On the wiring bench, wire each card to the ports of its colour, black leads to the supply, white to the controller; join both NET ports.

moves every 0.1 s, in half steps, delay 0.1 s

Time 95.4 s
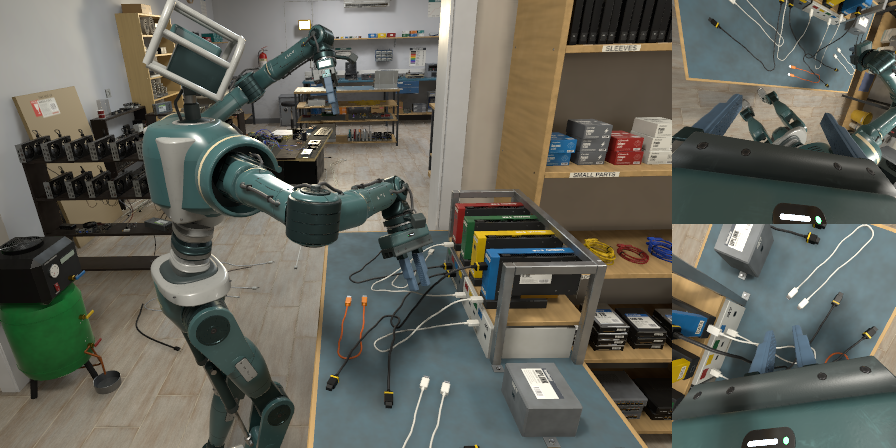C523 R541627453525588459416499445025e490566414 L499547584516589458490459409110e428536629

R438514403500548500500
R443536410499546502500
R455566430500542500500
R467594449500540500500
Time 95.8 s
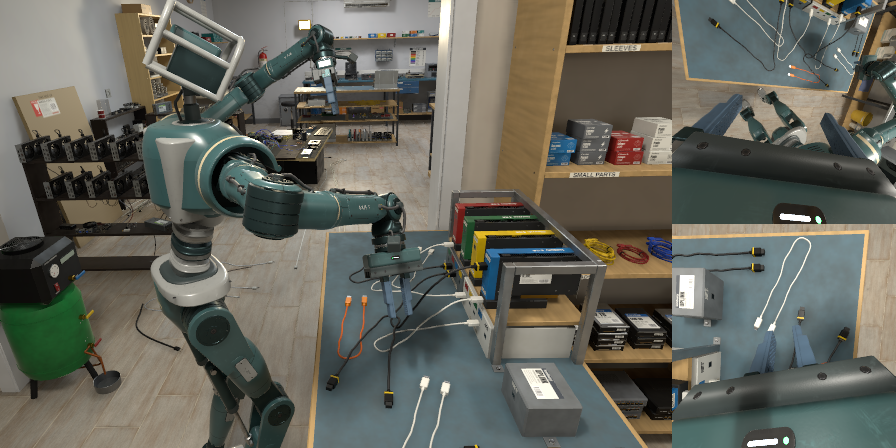C523 R528632433510588453402499479025e475559407 L498547584516589458490459409110e428536629

R477610465500538500500
R484612476500534500500
R487592484501522498500
R491566489501512498500
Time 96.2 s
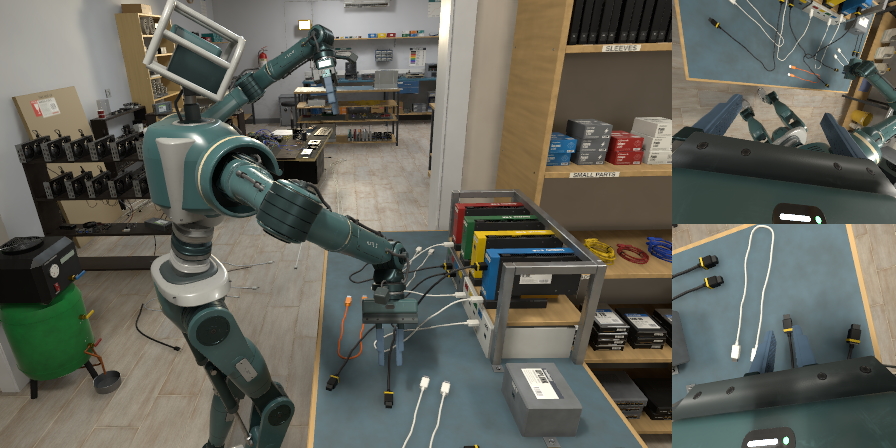C523 R523656426497588452400500506025e481561409 L499547584516590458490459409110e428536629

R495538493500506500500
R500516497
hold
R500500500
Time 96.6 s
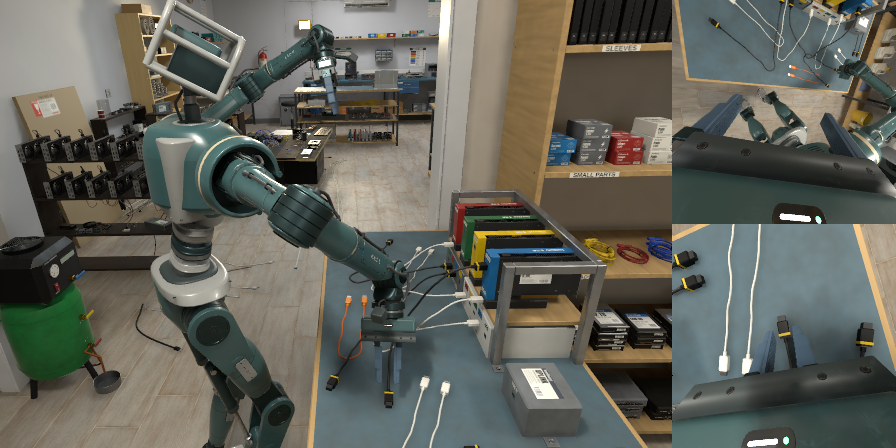C523 R522663424495588452401500510025e485564411 L499547584516589458490459409110e428536629

hold
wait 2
R502510494
R505522488
R503534490499500502500
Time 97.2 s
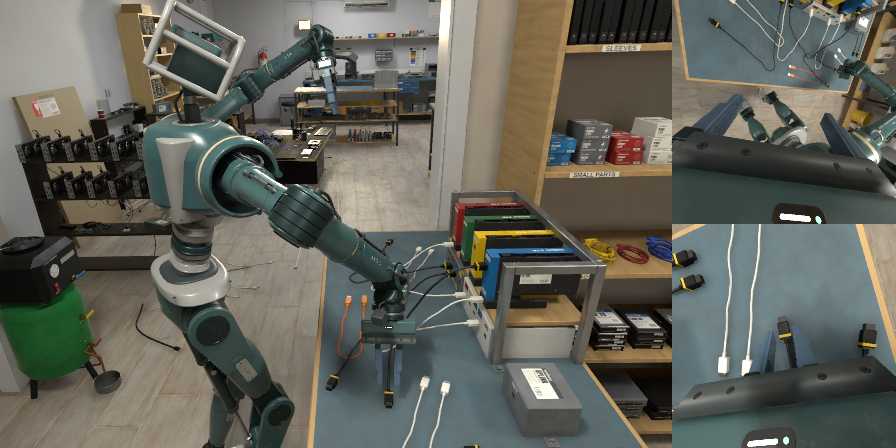C523 R522664423495588452401500510025e485565411 L499547584516589458490459409110e428536629

R501538496
R500528497
R500514500
hold
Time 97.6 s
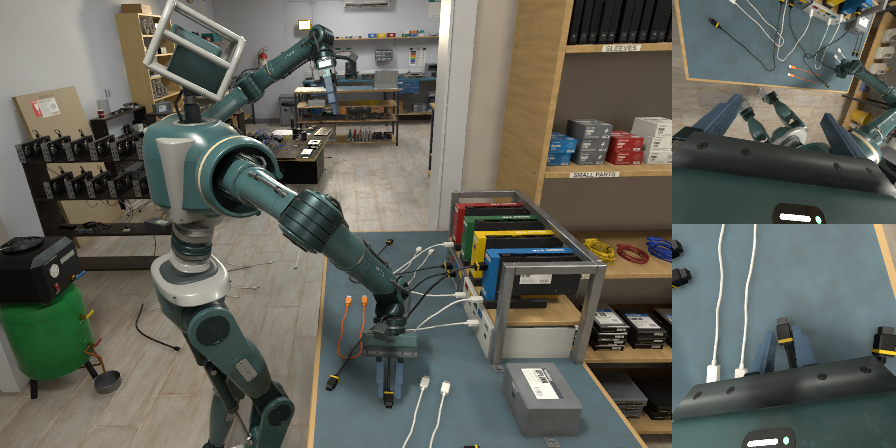C523 R523671422494587452401499510025e489568413 L499547584516589458490459409110e428536629

hold
R500500500500500500475
hold
hold
hold
